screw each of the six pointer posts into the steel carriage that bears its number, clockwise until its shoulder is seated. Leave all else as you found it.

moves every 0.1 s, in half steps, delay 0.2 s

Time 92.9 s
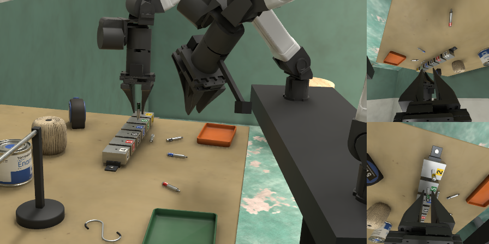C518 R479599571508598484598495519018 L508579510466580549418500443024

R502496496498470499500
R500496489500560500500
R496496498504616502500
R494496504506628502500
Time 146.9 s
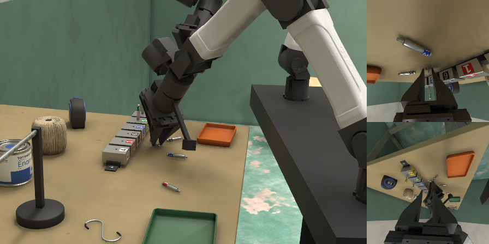C518 R508580586468579448583496444025 L490611548469579552413498450018

R496508483507534468500 L496406474
R492506479509542465500 L498398445502498501500
R491506476512548466500 L500402419
R491504476514550467500 L509418408503496503500
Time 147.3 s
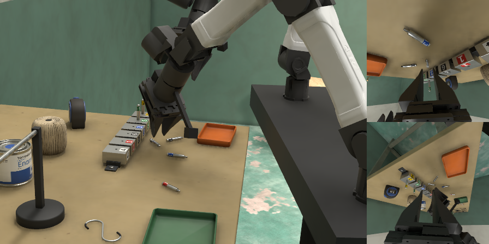C518 R508581583474587457568485428025 L490600542470581551414499450024

R488506473515552470500 L526440400500496500500
R484506471518554473500 L539456395
R486510468518554477500 L548466394498498495500
R485510463521556481500 L553470392500496496500
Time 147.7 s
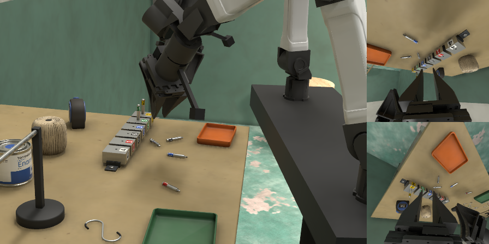C518 R506582578481595475534482408025 L492586524467580551415498447024

R485512463522556484500 L556470400502496496500
R484514462524556489500 L559472408
R482516462525556493500 L557480424501498498500
R481518459525556498500 L549490443501498498500
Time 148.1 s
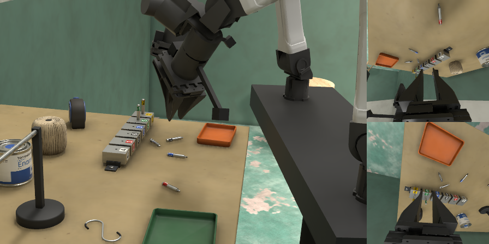C518 R504584572486599496495495400025 L502581504466580549417499445024

R479522458527556503500 L539498460
R480526456528556510500 L530500471502500496500
R477528457529552515500 L520500485
R474530458526552520500
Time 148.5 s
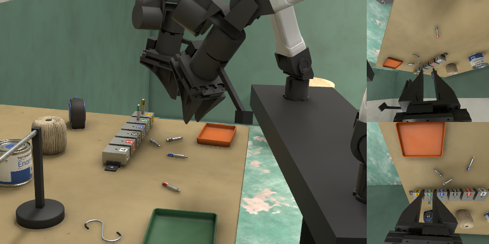C518 R500588564486597518457511410025 L508580495466580549418500443024

R470532459526550526500 L508500497
R472534459524548530500
R471538457524544536500
R474544460521540537500
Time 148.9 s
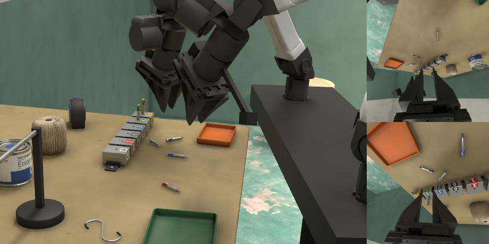C518 R494594555480588542424513436025 L509579495466580549418500443024

R484554471514528528500
R493558486509514515500
R501552494
R502540501
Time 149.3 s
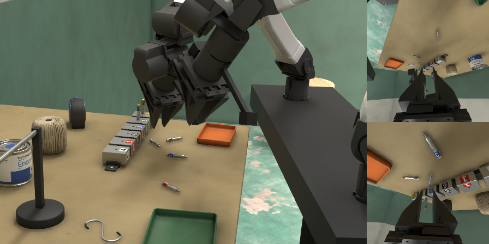C518 R491602550474581552414504450025 L509579495466580549418500443024

R505528504
R505518504503500499500
hold
hold
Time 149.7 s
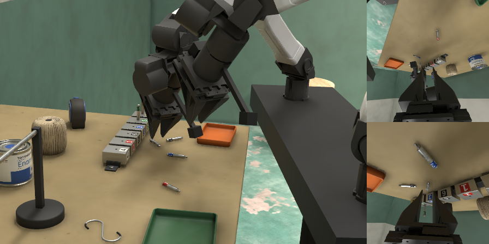C518 R490606550473581552413503450025 L509579495466580549418500443024

R500520500
R496528498504502502500
R499532502504502500500
R501528503
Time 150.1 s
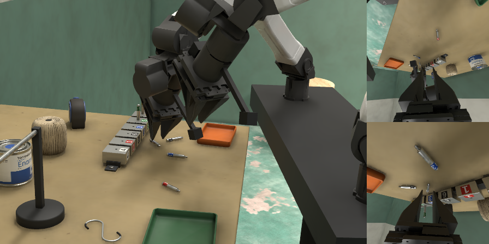C518 R491608550473580553413504451025 L509579495466580549418500443024

R502520501
R502518501
hold
R504518502501500498475
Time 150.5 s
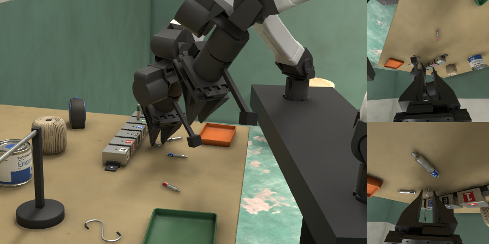C518 R490610550473580554413504451025 L509579495466580549418500443024

hold
hold
hold
hold
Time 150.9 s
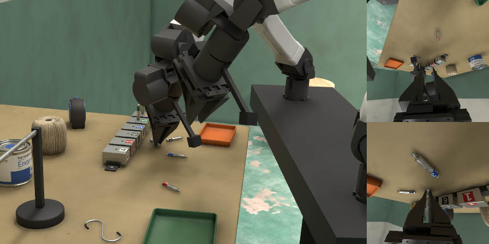C518 R490610550473580554413504451007 L509579495466580549418500443024

hold
R499480497500502500500 L501506507509494495500
R497444492498498499500 L495512515515486491500
R504426486487486490500 L490514524521480487500
R514428482475470476500 L487514529526476485500
R522440475465452470500 L488512532529476484500
R525458474459440469500 L489510530529476482500
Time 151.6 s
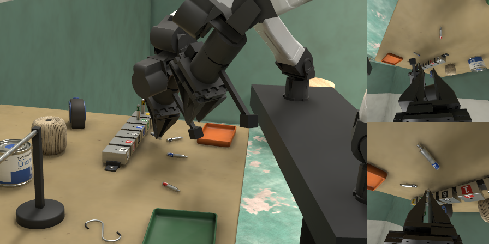C518 R492603550476583550416509446007 L507580498465577554424510436024

R527472479456432475500 L489506530529476482500
R524478480458426482500 L489504530531478483500
R521480483458424491500 L489502530532480481500
R515478485459424500500 L490502528531480479500
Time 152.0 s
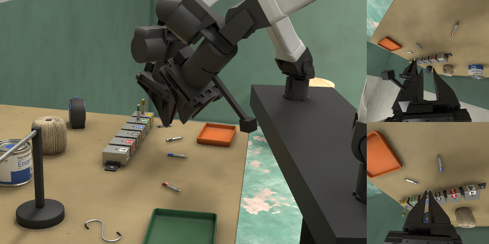C518 R497596544481597517448504415007 L505581504463569562437531428024

R514476488459422509500 L491500526531480479500
R511474490461424516500 L491500526531482479500
R508474492461424525500 L493498527532482477500
R505474493463426530500 L493496525533484475500
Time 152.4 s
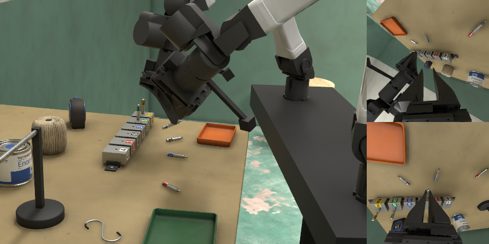C518 R501594541483596476504477403007 L502579510462558572454555430024

R503472497464428537500 L496494524531486474500
R504470495466430542500 L497494523531486474500
R505468498467432547500 L499494523531488474500
R504468495468436549500 L499494522529490473500
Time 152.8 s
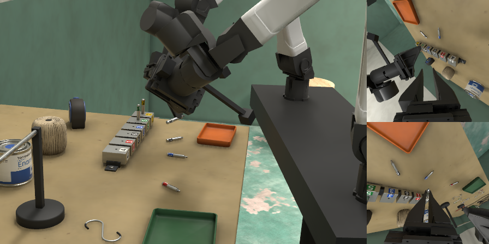C518 R502590540482584449549463421007 L500577515462550578469573439024

R503466497470438555500 L503492528530492471500
R506464496471442557500 L508492532529494473500
R508466497474452550500 L507502534520496478500
R505470498481464540500 L507512534511496485500
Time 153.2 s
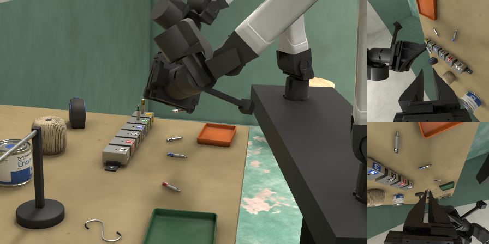C518 R503585539485563424590478464007 L500575521464538585489589455024

R503478499485476529500 L509516530
R502482501489484521500 L508516521
L505512513
R502490501497496507500
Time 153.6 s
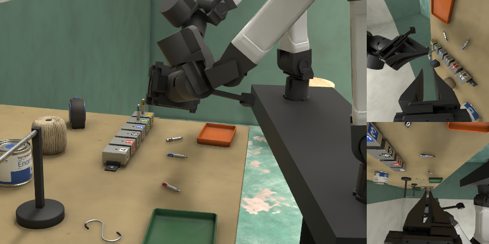C518 R504581539488554416598493482007 L501575526465536586495591460024

hold
hold
L503520514501498498500
L504532526503498497500
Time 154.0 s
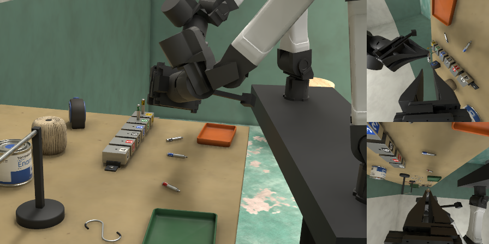C518 R504581539489552416599495484007 L501576527465536586495591460024

L506536535
L505530535
L501518533502500501500
L499510528501500503500
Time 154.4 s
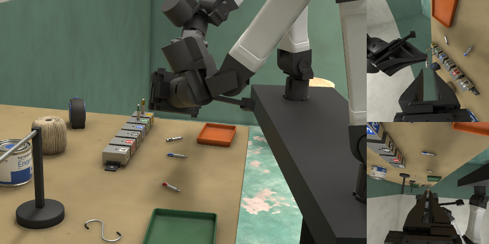C518 R504581539489552416599495484007 L502580532465535587496592461024

L498506521
L497504516
hold
hold
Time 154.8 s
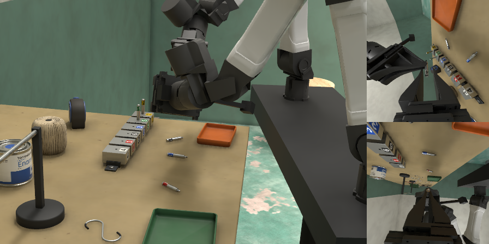C518 R504581539489552416599495484007 L503582536465534587495592461024

L495500507502498501476
hold
hold
hold
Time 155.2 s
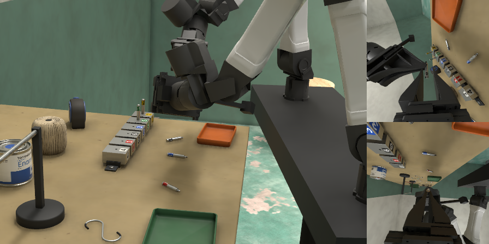C518 R504581539489553416599495484007 L502581537465533587494593463008

hold
hold
R501490498497498503517
hold
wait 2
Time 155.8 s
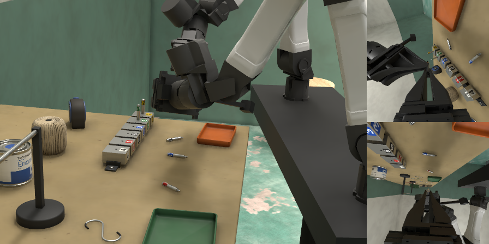C518 R504581539489553416599496484024 L502581537464533587494593463007

R501490507 L496500489
R507490525499498502500 L495492472500500500500
R511490546503502499500 L480492461494498499500
R513490565508508497500 L449498463484488497500
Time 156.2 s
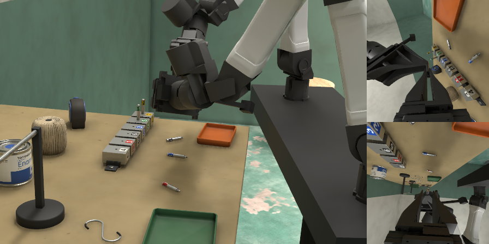C518 R504581541489552416599496484024 L502581535465534587495592462007

R514490563514516493500 L423508482471480496500
R515492546523526488500 L410516500462478497500
R513496530530534487500 L415528505452480495500
R508496523533538488500 L432540501447482492500
